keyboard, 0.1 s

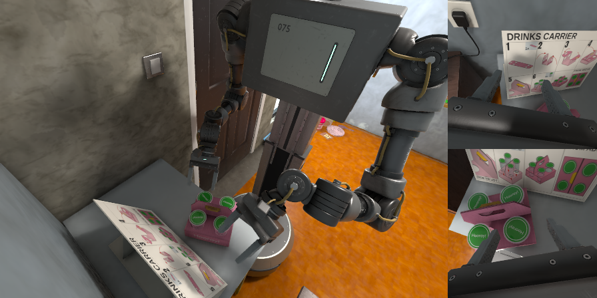R -50 670 499, -13 78 -62, -98 0 20, 85. L 50 516 212, -64 67 -38, -51 0 86, 72. Base. Camera 1581, 4 69 73, 100 -6 0

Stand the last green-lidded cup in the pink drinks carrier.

R> a20 r4 w8 k2 e3 j1 z10
